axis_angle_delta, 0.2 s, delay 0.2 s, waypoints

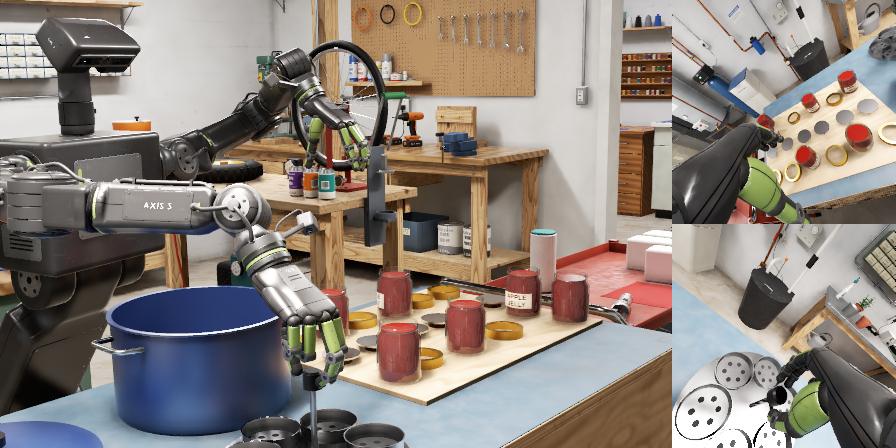R 720 -251 1008, 0 0 -100, 98 -17 0, 36, tips 15 20 124, 24 71 125, 6 71 126, -10 40 66, -21 39 60. L 366 351 1196, 0 0 -100, -100 0 0, 96, tips 15 12 123, 21 -106 124, 4 -106 125, -13 -107 122, -28 -104 102. Base. Camera 1327 -1119 1383, -54 83 -17, 84 54 -3

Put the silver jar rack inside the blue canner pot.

right position: 0.1 0.1 -1.2; rotation: 0.18 -0.20 -0.96 0.6; gripper: 0.6; thumb: 0.0 1.1 0.0; index: 0.0 -1.0 0.0; middle: 0.0 -1.0 -0.1; ring: 0.0 0.1 0.0; little: 0.0 0.0 0.0
left position: 0.0 0.0 0.0; rotation: 0.53 -0.85 -0.01 0.1
base: 0.0 0.0 0.0
